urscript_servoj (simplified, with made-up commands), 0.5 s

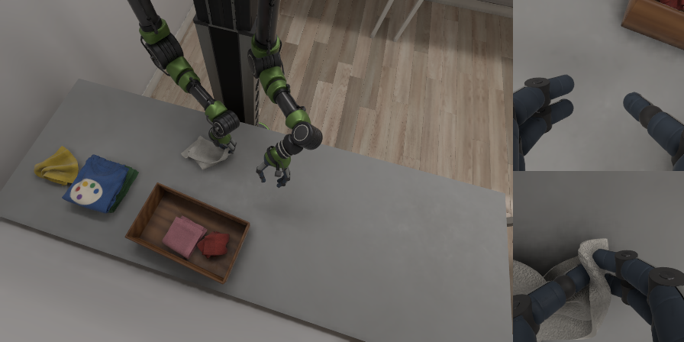R joints -59 5 75 -13 -103 -30, 286 110 835, 0 23 -97, 2 97 23, 1, tips 0 -13 143, 12 4 146, -12 7 144. L joints 39 -11 112 50 -101 61, 424 343 990, 42 0 -91, 13 -99 6, 42, tips 0 30 146, 12 -29 146, -12 -29 147. Torso joints 793. Base. Camera 698 362 1835, -33 -9 -94, -29 96 1
right: servoj([-1.0352, 0.0921, 1.3062, -0.2260, -1.8010, -0.5191])
right: rq_move(253)
right: set_thumb([0.000, -0.013, 0.143])
right: set_index([0.012, 0.004, 0.146])
right: set_middle([-0.012, 0.007, 0.144])
left: servoj([0.6724, -0.2000, 1.9628, 0.8705, -1.7713, 1.0579])
left: rq_move(171)
left: set_thumb([0.000, 0.030, 0.146])
left: set_index([0.012, -0.029, 0.146])
left: set_middle([-0.012, -0.029, 0.147])
set_torso([0.793])
set_base([0.000, 0.000, 0.0000])

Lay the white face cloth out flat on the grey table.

right: servoj([-1.0982, 0.2578, 1.0114, -0.2328, -1.7634, -0.4324])
right: rq_move(255)
right: set_thumb([0.000, 0.008, 0.133])
right: set_index([0.012, -0.014, 0.136])
right: set_middle([-0.012, -0.009, 0.137])
left: servoj([0.7274, -0.1610, 1.8599, 0.8777, -1.7499, 1.0090])
left: rq_move(170)
left: set_index([0.012, -0.029, 0.147])
set_base([0.000, 0.000, 0.0001])
